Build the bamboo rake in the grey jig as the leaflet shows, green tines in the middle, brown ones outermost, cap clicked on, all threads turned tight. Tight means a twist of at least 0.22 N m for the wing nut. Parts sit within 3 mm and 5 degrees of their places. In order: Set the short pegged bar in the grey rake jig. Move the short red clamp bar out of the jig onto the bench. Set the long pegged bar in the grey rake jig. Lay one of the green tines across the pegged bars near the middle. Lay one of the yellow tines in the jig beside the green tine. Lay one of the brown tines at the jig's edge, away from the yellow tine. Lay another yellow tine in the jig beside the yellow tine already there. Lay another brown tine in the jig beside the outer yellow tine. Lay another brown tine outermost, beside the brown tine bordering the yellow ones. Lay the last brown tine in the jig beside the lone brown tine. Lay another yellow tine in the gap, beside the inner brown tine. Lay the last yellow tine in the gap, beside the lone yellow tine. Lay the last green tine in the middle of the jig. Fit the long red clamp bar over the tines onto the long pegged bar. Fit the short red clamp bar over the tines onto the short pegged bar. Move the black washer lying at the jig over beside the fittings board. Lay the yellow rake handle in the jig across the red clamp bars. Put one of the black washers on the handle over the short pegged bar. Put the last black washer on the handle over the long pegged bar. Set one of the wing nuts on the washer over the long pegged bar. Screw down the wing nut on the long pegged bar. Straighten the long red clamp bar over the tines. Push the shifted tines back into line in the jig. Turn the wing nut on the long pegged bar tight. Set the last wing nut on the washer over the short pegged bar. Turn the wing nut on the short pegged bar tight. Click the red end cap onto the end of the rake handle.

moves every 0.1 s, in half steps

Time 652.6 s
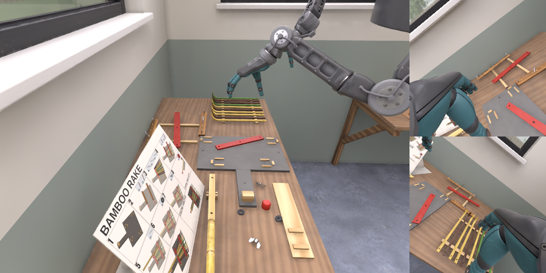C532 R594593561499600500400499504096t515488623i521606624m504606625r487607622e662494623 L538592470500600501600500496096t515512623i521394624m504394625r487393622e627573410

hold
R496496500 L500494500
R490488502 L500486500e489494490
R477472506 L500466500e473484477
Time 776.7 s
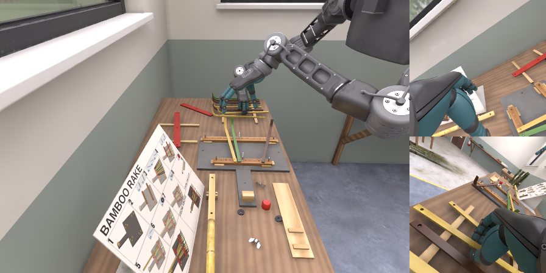C532 R555663571500600500506500400018t515530624i524562625m507563625r490540566e630577597 L529595447500600500599500513096t515512623i521394624m504394625r487393622e607568378

Rt500504500i499496500m500495500
hold
Rt500504500i500496500m500495500
Rt500499500i500496500m500495500
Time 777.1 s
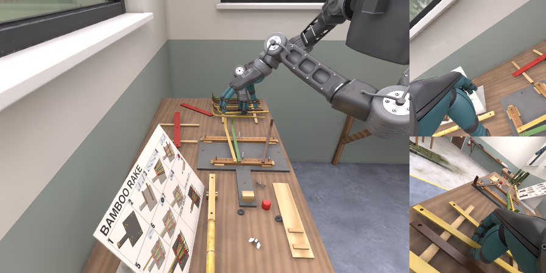C532 R555663571500600500505500400011t515533624i524559625m507559626r490540566e630577597 L529595447500600500599500513096t515512623i521394624m504394625r487393622e607568378

Rt501500500i500501500m499499500
Rt501507498i499499499m499497498r500500499
Rt501514496i499496498m499496497r500500497
Rt501516495i499493498m500493497
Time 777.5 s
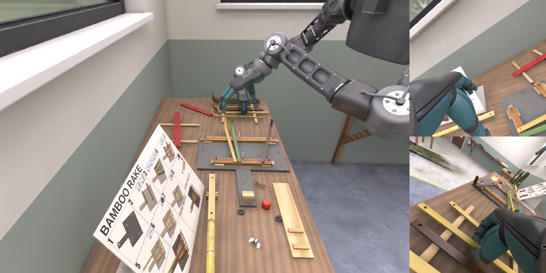C532 R555663571500600500505500400009t515534624i523559625m506558625r490540564e630577597 L529595447500600500599500513096t515512623i521394624m504394625r487393622e607568378

Rr500500497
R500500500m500493497r500500497
Rr500500497
Rr500500497
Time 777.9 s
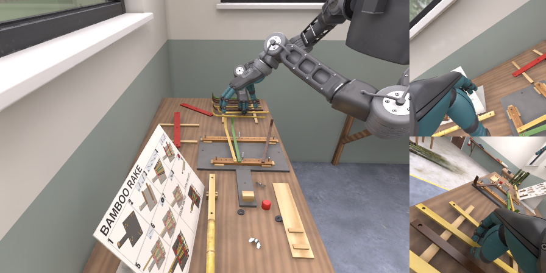C532 R555663571500600500505500400008t515534624i524558625m507558625r490540560e630577597 L529595447500600500599500513096t515512623i521394624m504394625r487393622e607568378

R496498500500502500500
R488496501500504500500r500501498
R477494502500508500500
R466496501500512500500
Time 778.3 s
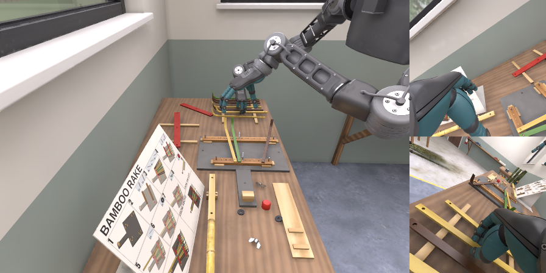C532 R552662572500600500501500400008t515534624i524558625m507558625r490541558e629577597 L529595447500600500599500513096t515512623i521394624m504394625r487393622e607568378

R464500500500512500500r500501498
R470504498502510501500
R482506500502506501500t500507498i499497499m499496498r500501500
Rt501500500i500499500m500499500r500499501
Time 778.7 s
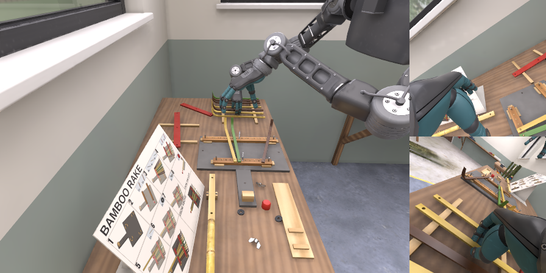C532 R547663572500600500495500400009t515534624i523558625m506558625r490542557e625579594 L529595447500600500599500513096t515512623i521394624m504394625r487393622e607568378

Rt500498500i500502500m500502500
Rt500497500i500503500m500504500r500499501
R500500500i500503500m500503500
Rt500499500m500503500
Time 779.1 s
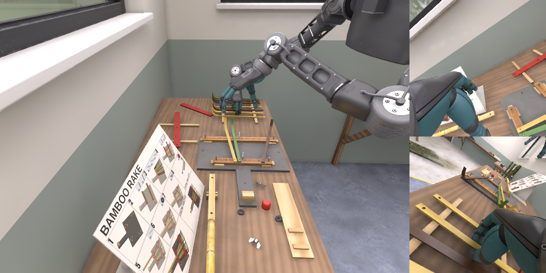C532 R547663572500600500495500400015t515531624i524561625m507561626r490541558e625579594 L529595447500600500599500513096t515512623i521394624m504394625r487393622e607568378

Ri500502500m500502500r500500504
Rr500499506
Rr500499506
Rr500500504
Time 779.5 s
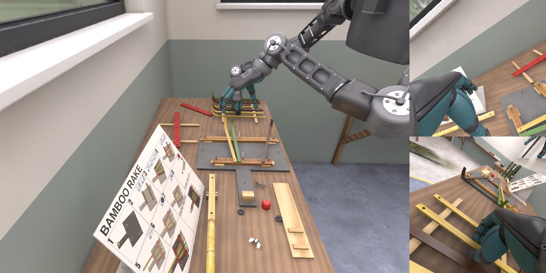C532 R547663572500600500495500400017t515531624i524563625m507563625r490540564e625579594 L529595447500600500599500513096t515512623i521394624m504394625r487393622e607568378

hold
R500494500r500500501
R500486500r500500501
R500470500
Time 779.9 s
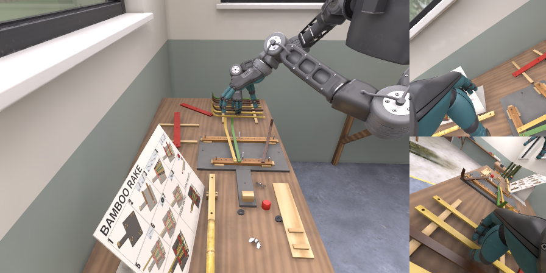C532 R547661572500600500495500400017t515531624i524563625m507563625r490540566e625578595 L529595447500600500599500513096t515512623i521394624m504394625r487393622e607568378

R500454500
R500434500
R500420500e513464536
R500412500e512458538
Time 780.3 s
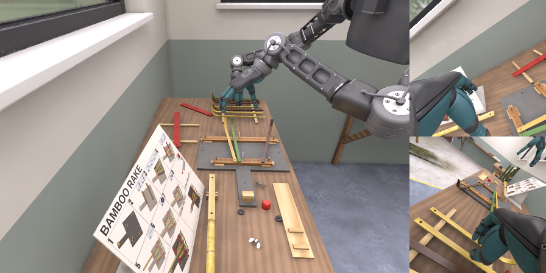C532 R547647572499600501495501400017t515531624i524563625m507563625r490540566e628573600 L529595447500600500599500513096t515512623i521394624m504394625r487393622e607568378

R499410502
R500414500
R500420500
R500436500
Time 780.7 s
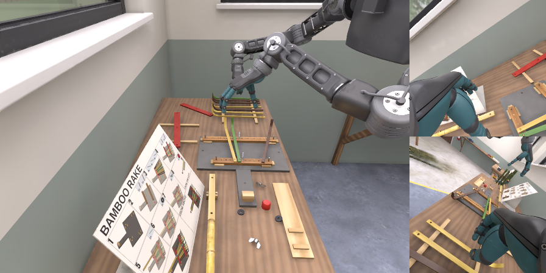C532 R546630572499600501495501400017t515531624i524563625m507563625r490540566e630565607 L529595447500600500599500513096t515512623i521394624m504394625r487393622e607568378

R500456500
R501476498
hold
hold
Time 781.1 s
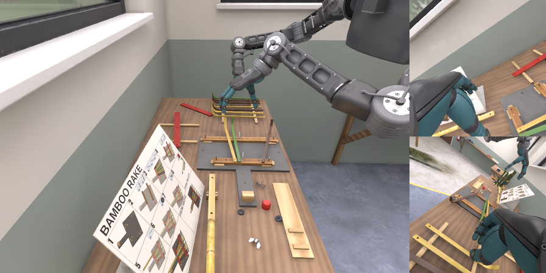C532 R547625571500600501495500400017t515531624i524563625m507563625r490540566e631563609 L529595447500600500599500513096t515512623i521394624m504394625r487393622e607568378

hold
B500500505
B500500519
B500500538
B500500551
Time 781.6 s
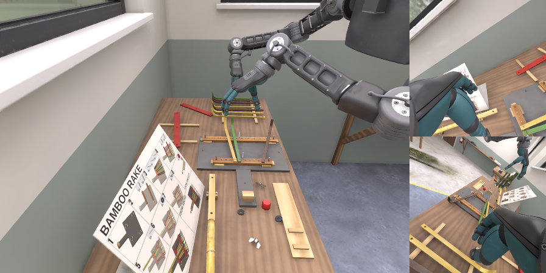C532 R542625566500600500500500400017t515531624i524563625m507563625r490540566e624563607 L531595440500600500598500518096t515512623i521394624m504394625r487393622e613568375

B500500553
B500500544
B500500526
hold
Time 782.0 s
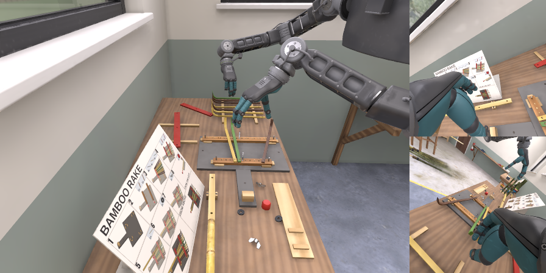C532 R532625549500600500513500401017t515531624i524563625m507563625r490540566e609563601 L537595424500600500595500530096t515512623i521394624m504394625r487393622e626568370

hold
hold
hold
hold
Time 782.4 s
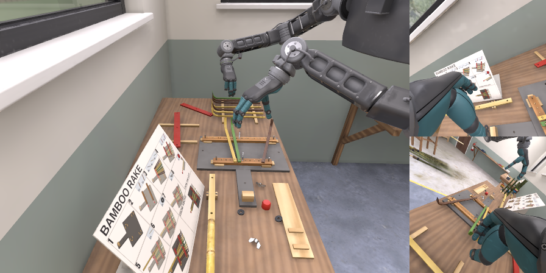C532 R532625550499600500513500401017t515531624i524563625m507563625r490540566e609563601 L536595424500600500595500530096t515512623i521394624m504394625r487393622e626568370

hold
L500502500
R500508500e500508500 L500508500e500508500
R500522500e500522500 L500522500e500522500
R500538500e500538500 L500538500e500538500
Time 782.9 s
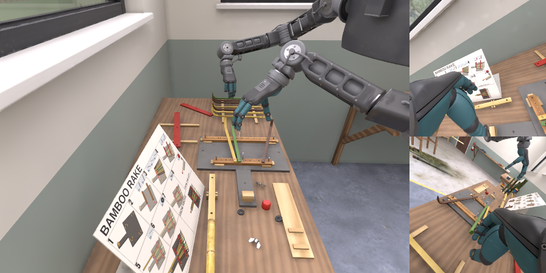C532 R532628550500600500513500401017t515531624i524563625m507563625r490540566e609565601 L536598424500600500595500530096t515512623i521394624m504394625r487393622e626570370

R500550500e501548498 L500550500e502546501
R500556500e500550496 L500556500e504548502
R500548500e501544498 L500548500e502544501
R500542500e500540500 L500540500e500542500
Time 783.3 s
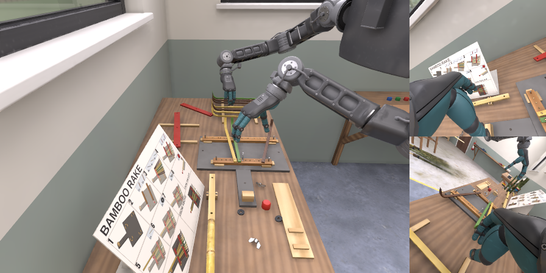C532 R532639550499600500513500401017t515531624i524563625m507563625r490540566e609574600 L536609424500600500595500530096t515512623i521394624m504394625r487393622e626579370

R500538500e499540502 L500538500e498540499
R500542500e500544500 L500542500e500542500
R500542500e500542500 L500542500e500542500
R500542500e500542500 L500540500e500542500
